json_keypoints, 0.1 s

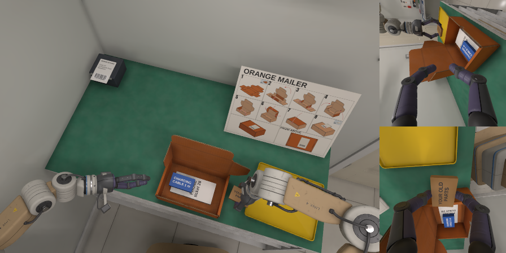R 412 -155 905, 4 12 -99, -93 37 0, 43, tips 0 -29 145, 0 31 146. L 411 173 996, 25 -91 -34, -10 33 -94, 26, tips 0 21 146, 0 -21 147. Base. Camera 214 6 1896, 41 4 -91, 10 -100 0
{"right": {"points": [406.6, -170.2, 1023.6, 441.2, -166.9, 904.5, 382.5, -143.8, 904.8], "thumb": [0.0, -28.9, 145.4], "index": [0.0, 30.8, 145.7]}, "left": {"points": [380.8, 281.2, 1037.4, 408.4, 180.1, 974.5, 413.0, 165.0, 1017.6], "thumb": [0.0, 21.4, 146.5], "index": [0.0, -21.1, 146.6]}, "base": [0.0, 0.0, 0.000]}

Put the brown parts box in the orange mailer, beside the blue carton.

{"right": {"points": [416.7, -115.3, 1024.2, 444.3, -106.9, 905.2, 398.0, -93.1, 905.3], "thumb": [0.0, -9.6, 139.5], "index": [0.0, 2.3, 136.7]}, "left": {"points": [380.8, 281.3, 1037.6, 408.3, 180.2, 974.8, 412.9, 165.1, 1017.9], "thumb": [0.0, 21.2, 145.8], "index": [0.0, -21.2, 147.0]}, "base": [0.0, 0.1, 0.000]}
